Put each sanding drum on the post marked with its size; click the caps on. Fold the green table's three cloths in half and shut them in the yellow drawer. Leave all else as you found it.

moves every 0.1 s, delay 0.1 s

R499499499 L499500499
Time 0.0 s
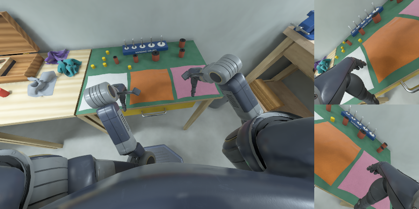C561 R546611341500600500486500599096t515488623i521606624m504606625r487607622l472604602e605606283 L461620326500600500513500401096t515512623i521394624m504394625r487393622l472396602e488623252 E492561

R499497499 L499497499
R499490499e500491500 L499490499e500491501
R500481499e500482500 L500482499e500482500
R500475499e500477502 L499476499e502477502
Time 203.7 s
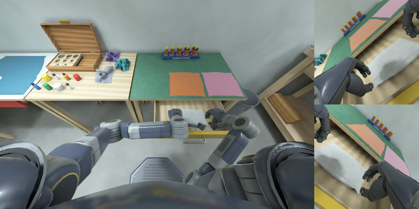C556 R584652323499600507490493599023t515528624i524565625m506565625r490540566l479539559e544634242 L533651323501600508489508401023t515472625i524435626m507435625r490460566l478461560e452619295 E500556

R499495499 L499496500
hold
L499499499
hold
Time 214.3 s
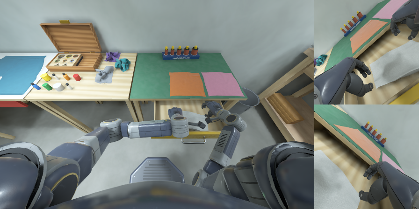C556 R585656342498597526490474596041t515519624i524574625m506574625r490540566l479539559e551635242 L533650323501600508489508401023t515472625i524435626m507435625r490460566l478461560e453618295 E500556

R500486494
R500489495
R499492497
R499496498
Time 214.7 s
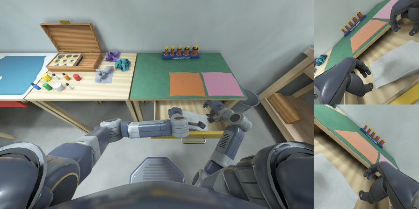C556 R585651340498597526490474596041t515519624i524574625m506574625r490540566l479539559e552635242 L533650323501600508489508401023t515472625i524435626m507435625r490460566l478461560e453618295 E500556

hold
hold
R499493501498500500500t500496500i500504500m500504500 L500495505t500503500i500497500m500497500
R499486502496500500500 L500489512t500511500i500488500m500488500e501492510
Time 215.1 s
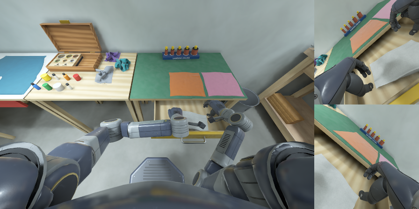C556 R585650340498597525490475596041t515519624i524575625m506574625r490540566l479539559e552635242 L533649324501600508489508401023t515472625i524435626m507435625r490460566l478461560e453618295 E500556

R499478503493500499500t500497500e542498506 L500484518499500500500t500512500i500488500m500488500e501488513
R498473505491500499500e557494511 L499480523m500491500e502487513
R499473509490500499500 L500477528e502485514
R498475516491500500500 L500476532e503484515
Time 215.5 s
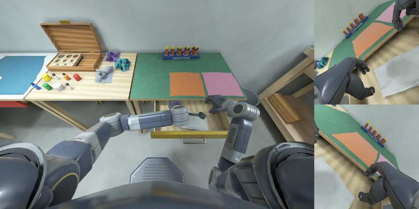C556 R585640341499599514490486599048t515516624i524578625m507578625r490540566l479539559e569634245 L533642333501600507489507401046t515484625i524422626m507422626r490460566l478461560e453614300 E500556

R499481523494500500500 L500479535e503483515
R498488529497500500500 L499484537499500500500
R499492532 L499489539
R499494534500500500500 L499492539499500500500
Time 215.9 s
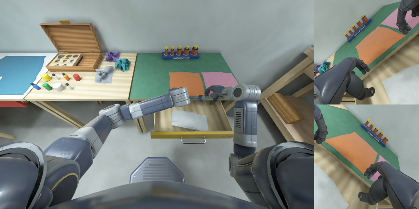C556 R585633352499600505490495599048t515516624i524578625m507578625r490540566l479539559e589626258 L533634349500600506489506401047t515484625i524422626m507422626r490460566l478461560e455606306 E500556

R500495535500500500500 L499494540
R499496534500500500500 L499495540499500499500
R499496530500500499500 L499496535e506484509
R499496525500500499500 L499496529
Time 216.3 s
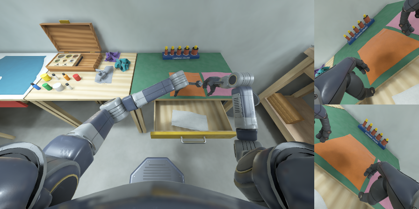C556 R585632368499600504490496599048t515516624i524578625m507578625r490540566l479539559e596619270 L534632367500600503489503401047t515484625i524422626m507422626r490460566l478461560e458600310 E500556

R499497518 L499497521
R500498512 L499498514500500500500
R500498505 L499498506
hold
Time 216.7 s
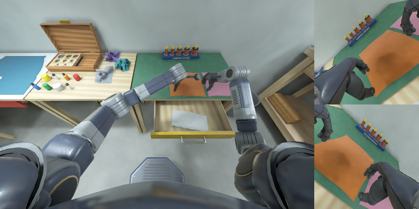C556 R585631375499600504490496599048t515516624i524578625m507578625r490540566l479539559e597614278 L534631376500600503489503401047t515484625i524422626m507422626r490460566l478461560e460595313 E500556

L499499499
hold
hold
hold
R498499499 L498500499 B500499500
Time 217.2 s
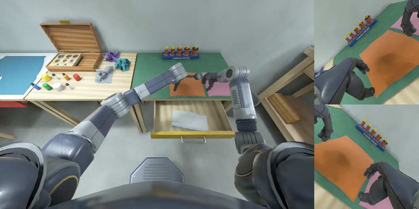C556 R585631375500600504490496599048t515516624i524578625m507578625r490540566l479539559e597614278 L534631376500600503489503401047t515484625i524422626m507422626r490460566l478461560e461595313 E500556

R497499499 L497499499 B500498500
R496499499 L496499499 B500497500
R496499499 L496499498 B500496500
R495499499 L495499499 B500496500
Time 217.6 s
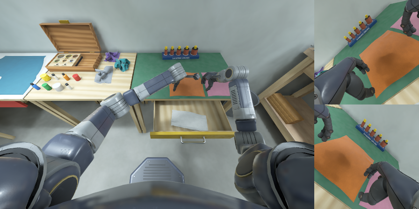C556 R584631375500600504490496599048t515516624i524578625m507578625r490540566l479539559e597614278 L533631376500600503489503401047t515484625i524422626m507422626r490460566l478461560e460595313 E500556

R494500499 L494499499 B500495500
R493499499 L493500499 B500495500
R493499499 L493500499 B500494500
R492499499 L492499499 B500493500
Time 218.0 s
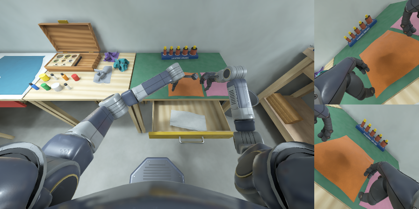C556 R582631375500600504490496599048t515516624i524578625m507578625r490540566l479539559e596614278 L531631376500600503489503401047t515484625i524422626m507422626r490460566l478461560e458596312 E500556

R492499499e501498503 L491499499 B500492500
R491499499 L491499499 B500492500
R490499499 L491500499 B500491500
R489499499 L489499499 B500490500
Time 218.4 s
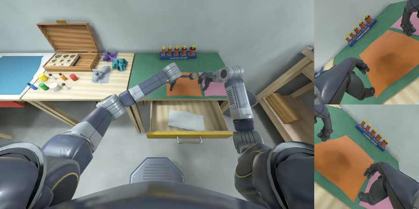C556 R578631375500600504490496599048t515516624i524578625m507578625r490540566l479539559e596614279 L527631376500600503489503401047t515484625i524422626m507422626r490460566l478461560e455597312 E500556

R489499499 L489499499 B500490500
R489499499 L489500499 B500489500
R488499499 L487500499 B500489500
R487499499 L487499499e489501499 B500488500
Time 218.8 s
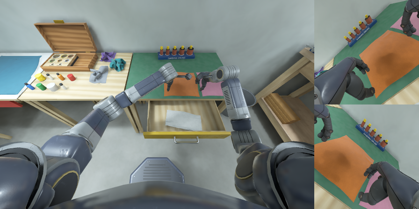C556 R574631376500600504490496599048t515516624i524578625m507578625r490540566l479539559e594615280 L523631376500600503489503401047t515484625i524422626m507422626r490460566l478461560e451599311 E500556

R487499499 L487499499e489500500 B500487500
R486499499 L487499499 B500487500
R486499499 L486499499 B500487500
R485499499 L485499499 B500486500
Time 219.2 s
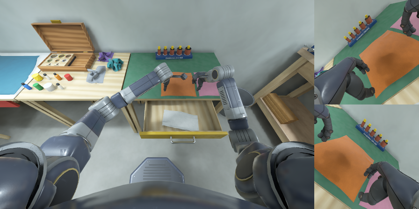C556 R568631376499600504490496599048t515516624i524578625m507578625r490540566l479539559e592615281 L517631376500600503489503401047t515484625i524422626m507422626r490460566l478461560e446600311 E500556

R485499499 L485499499 B500485500
R485499499 L485500499 B500485500
R485499499 L485499499 B500485500
R484500498 L483499499 B500485500
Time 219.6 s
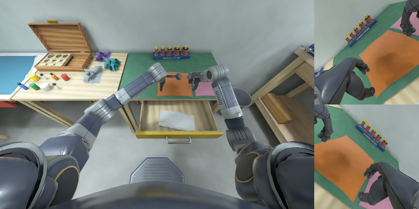C556 R562631376500600504490496599048t515516624i524578625m507578625r490540566l479539559e590615283 L511631376500600503489503401047t515484625i524422626m507422626r490460566l478461560e441602309 E500556

R483500498 L483499499 B500484500
R483499499e498496506 L484500499 B500484500
R484499499 L484500499 B500484500
R484499499 L483499499 B500484499
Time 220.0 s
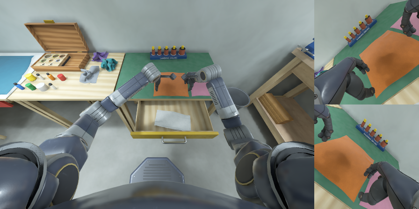C556 R555631376500600504490496599048t515516624i524578625m507578625r490540566l479539559e589615284 L504631376500600503489503401047t515484625i524422626m507422626r490460566l478461560e437604307 E500556

R482499499 L483499499 B500483500
R483499499 L483499499e488501496 B500483500
R483499499 L483500499e487501496 B500483500
R483499499 L483499499 B500483500
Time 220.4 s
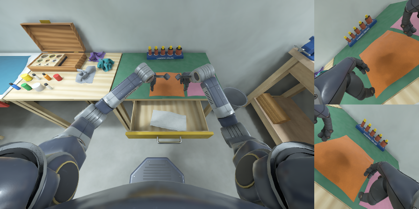C556 R548631376500600504490496599048t515516624i524578625m507578625r490540566l479539559e586615287 L496631376500600503489503401047t515484625i524422626m507422626r490460566l478461560e431605304 E500556

R482499499500500500500 L482499499 B500483500
R483499499 L482499499 B500483500
R483499499 L483500498 B500482500
R483500499 L483500498 B500482500
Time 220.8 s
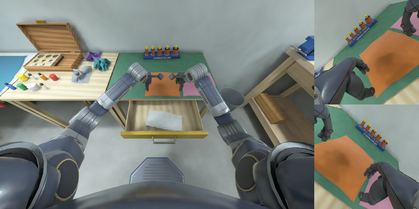C556 R540630376500600504490496599048t515516624i524578625m507578625r490540566l479539559e584614290 L489631376500600503489503401047t515484625i524422626m507422626r490460566l478461560e427606302 E500556

R483500499 L483499499 B500483500
R483499499 L483499500 B500483500
R483499499 L483500499 B500483500
R484499499 L483500499 B500484500
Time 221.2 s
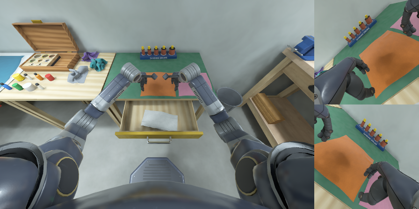C556 R532631376500600504490496599048t515516624i524578625m507578625r490540566l479539559e581614292 L481631376500600503489503401047t515484625i524422626m507422626r490460566l478461560e423608299 E500556

R484499499 L484499499 B500484500
R483499499 L484499499e491499495 B500484500
R484500499 L484499499e490498495 B500484500
R485500499 L485499499 B500484500
